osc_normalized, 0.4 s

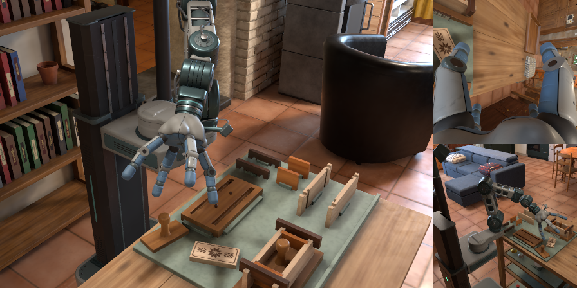R 429 -377 220, 28 -71 -65, -63 -65 43, 160, tips 0 -98 155, 98 0 155, 0 98 155, -98 0 155. Base. Camera 951 -983 803, -48 71 -51, 82 57 2

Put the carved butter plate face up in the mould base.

[0.398, 0.072, -0.391, -0.036, 0.177, 0.148, -1.00, 0.000, 0.000, 0.000, 0.000, 0.000, 0.000, 0.000, 0.000, 0.000, 0.000, 0.000, 0.000, 0.000, 0.000, 0.000]
